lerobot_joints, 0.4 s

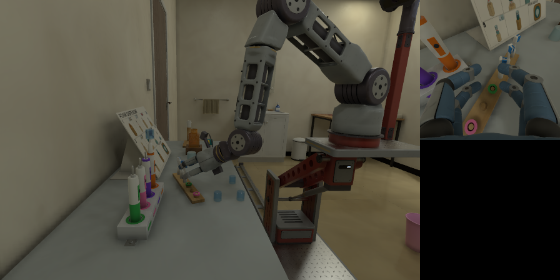R joints 69 56 115 65 -55 82, 266 -605 80, -54 -66 -52, -77 64 -1, 27, tips 18 -22 147, 18 21 147, -18 25 146, -18 -24 147. Torso joints 494. Camera 1013 -575 347, -98 6 -21, 5 100 2
{"j1.pos": 69.5, "j2.pos": 56.2, "j3.pos": 115.5, "j4.pos": 64.5, "j5.pos": -54.8, "j6.pos": 82.1, "grip.pos": 21, "thumb_x.pos": 18.4, "thumb_y.pos": -21.8, "thumb_z.pos": 146.9, "index_x.pos": 18.4, "index_y.pos": 21.2, "index_z.pos": 146.6, "middle_x.pos": -18.4, "middle_y.pos": 24.9, "middle_z.pos": 146.2, "ring_x.pos": -18.4, "ring_y.pos": -24.5, "ring_z.pos": 146.7, "t1.pos": 494.3}

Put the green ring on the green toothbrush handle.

{"j1.pos": 69.7, "j2.pos": 57.6, "j3.pos": 115.0, "j4.pos": 64.4, "j5.pos": -55.3, "j6.pos": 83.1, "grip.pos": 21, "thumb_x.pos": 18.4, "thumb_y.pos": -21.9, "thumb_z.pos": 146.9, "index_x.pos": 18.4, "index_y.pos": 21.4, "index_z.pos": 146.5, "middle_x.pos": -18.4, "middle_y.pos": 25.4, "middle_z.pos": 146.5, "ring_x.pos": -18.4, "ring_y.pos": -25.2, "ring_z.pos": 146.1, "t1.pos": 494.4}
